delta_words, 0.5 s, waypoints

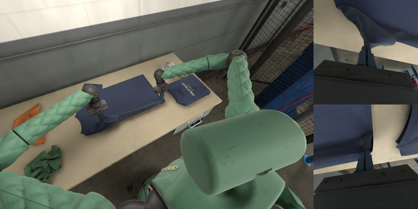R 132 934 711, 21 93 -31, 83 0 55, 2. L -275 839 445, 16 96 -24, 83 0 55, 3. Base. Camera 1828, 7 82 57, 100 -9 0

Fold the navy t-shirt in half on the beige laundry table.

R left 15 down 7 away 20 tipnear 7 tipright 5 close 2 L left 18 down 18 away 25 tipnear 6 tipright 4 close 3 B500500500
